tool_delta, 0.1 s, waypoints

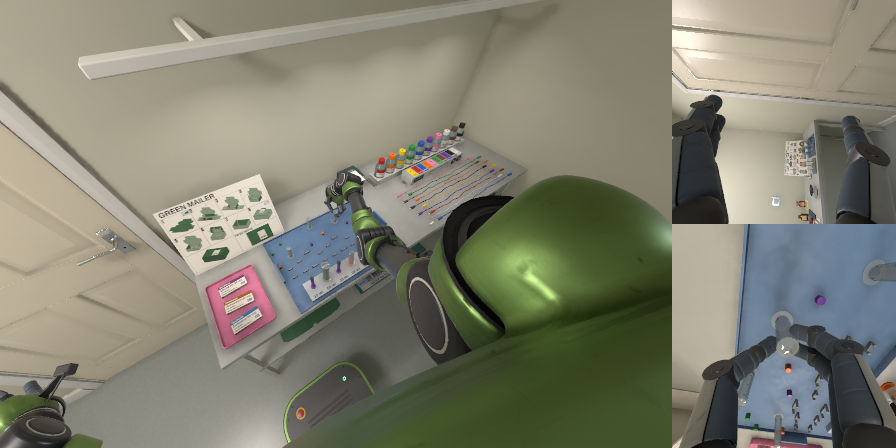R -5 814 717, 0 100 0, 81 0 -59, 11, tips 0 -14 143, 12 15 146, -12 14 146. L -641 511 23, -92 0 39, 0 100 0, 126, tips 0 75 145, 12 -74 147, -12 -74 147. Base. Head -33 52. Camera 899, 0 79 62, 100 0 0

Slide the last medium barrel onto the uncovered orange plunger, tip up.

R499500491499500500489t500526486i500478489m500478489 L499500500499500501500 B500500500
